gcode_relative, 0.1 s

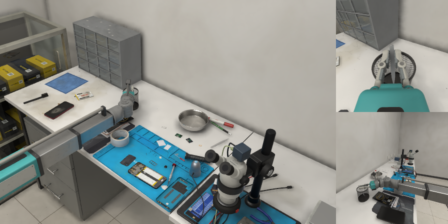R 653 766 109, 11 99 -3, 99 -11 0, 8. Camera 683 -737 1016, 9 81 -58, 100 -9 3

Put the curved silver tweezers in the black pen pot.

G91 G1 X0.6 Y-0.1 Z-0.3 A0.0 B0.0 C0.0 S22.3
